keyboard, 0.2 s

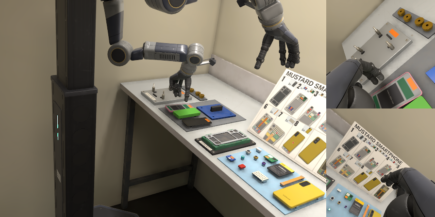R 360 299 1038, 0 100 0, 86 0 52, 96, tips 15 -12 123, 21 106 124, 4 106 125, -13 107 122, -28 104 102. L 145 606 1457, 5 99 -11, 41 -12 -90, 64, tips 15 -8 124, 24 -86 125, 6 -86 125, -10 -40 66, -21 -39 60. Base. Camera 679, 4 42 91, 99 -10 0

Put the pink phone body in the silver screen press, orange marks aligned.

L> d3 f16 s7 k1
